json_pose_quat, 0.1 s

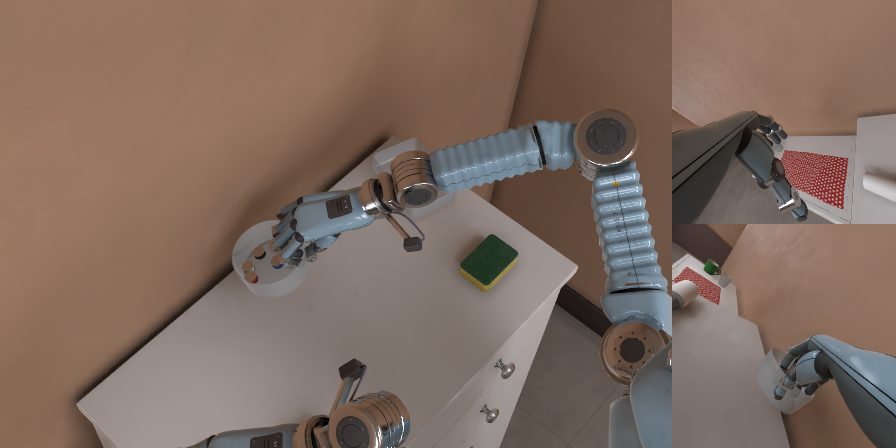R 529 -464 137, 11 -7 -99, 98 15 9, 2, tips 17 76 125, 25 95 127, 6 94 126, -11 92 122, -28 97 106. L 620 -3 348, 0 0 -100, -100 0 0, 108, tips 16 -23 126, 25 -155 127, 6 -155 127, -11 -156 122, -28 -156 103. Camera 526 441 1526, -3 -57 -82, -100 3 2
{"right": {"position": [0.529, -0.464, 0.137], "rotation": [0.063, 0.651, 0.757, 0.008], "gripper": 0.002, "thumb": [0.017, 0.076, 0.125], "index": [0.025, 0.095, 0.127], "middle": [0.006, 0.094, 0.126], "ring": [-0.011, 0.092, 0.122], "little": [-0.028, 0.097, 0.106]}, "left": {"position": [0.620, -0.003, 0.348], "rotation": [0.001, 0.708, -0.706, -0.001], "gripper": 0.108, "thumb": [0.016, -0.023, 0.126], "index": [0.025, -0.155, 0.127], "middle": [0.006, -0.155, 0.127], "ring": [-0.011, -0.156, 0.122], "little": [-0.028, -0.156, 0.103]}}

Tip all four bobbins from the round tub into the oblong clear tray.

{"right": {"position": [0.487, -0.500, 0.143], "rotation": [0.061, 0.652, 0.755, -0.037], "gripper": 0.000, "thumb": [0.016, 0.081, 0.124], "index": [0.024, 0.090, 0.126], "middle": [0.006, 0.095, 0.126], "ring": [-0.011, 0.090, 0.122], "little": [-0.028, 0.096, 0.106]}, "left": {"position": [0.620, -0.004, 0.348]}}
